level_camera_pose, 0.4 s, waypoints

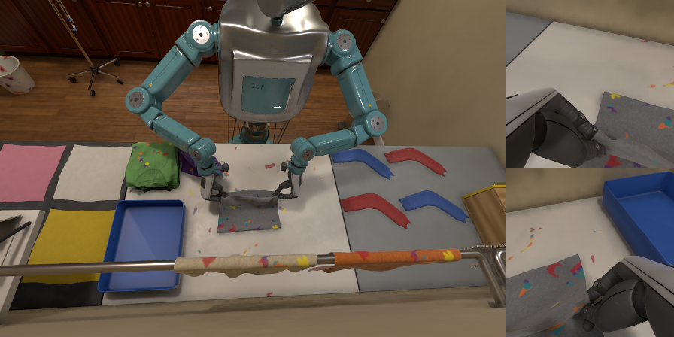R -40 836 293, 62 79 -3, -57 41 -71, 0, tips 14 51 121, 23 55 127, 5 37 120. L 170 834 305, -61 78 -10, -64 -41 65, 0, tips 16 -40 125, 21 -51 126, 4 -43 123. Base. Camera 905, 8 89 45, 100 -9 0
R490709323562579497443541429000t500500500i500500500m500500500 L542709326439578490436459565000t500500500i500500500m500500500 B500500500

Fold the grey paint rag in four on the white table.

R490715329562579497443542429000t505523487i494470485m500498498 L542715332439578490436458564000t504465481i497524488m501508495
